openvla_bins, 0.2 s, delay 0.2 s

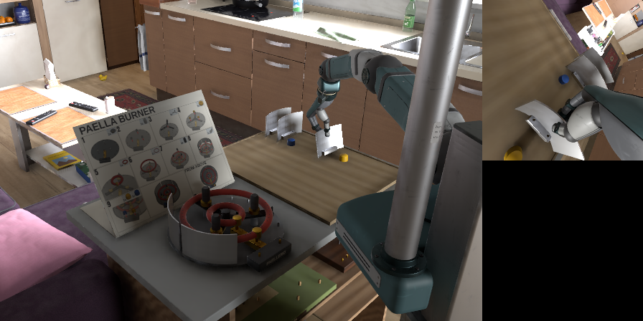R 287 -92 1644, 40 88 27, -62 4 78, 0, tips 16 39 124, 21 53 125, 5 52 125. Base. Camera 751, 1 -89 -46

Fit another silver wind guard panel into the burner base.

128 119 124 128 128 128 0 128 128 128 128 128 128 128 128 128 128 128 128
